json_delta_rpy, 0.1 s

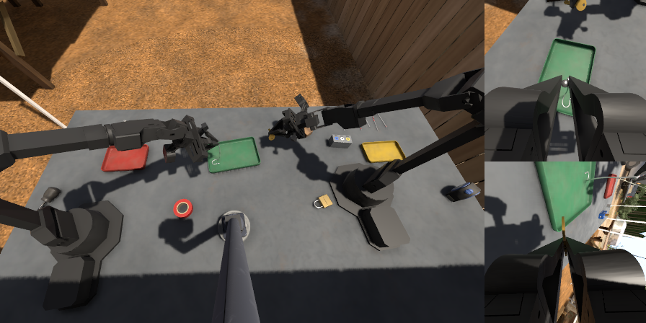R 308 -186 942, 25 78 -57, 3 58 81, 1. L 261 25 987, 20 -63 -75, -97 -25 -5, 8. Camera -96 -10 1509, 46 -7 -88, -16 -99 0

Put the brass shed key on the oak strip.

{"right": {"position": {"x": 9.4, "y": -24.7, "z": 0.5}, "rotation": {"roll": -1.1, "pitch": -0.4, "yaw": -1.0}, "grip": 0.00}, "left": {"position": {"x": 1.2, "y": -9.7, "z": -13.3}, "rotation": {"roll": 0.9, "pitch": 0.3, "yaw": -0.9}, "grip": 0.00}}
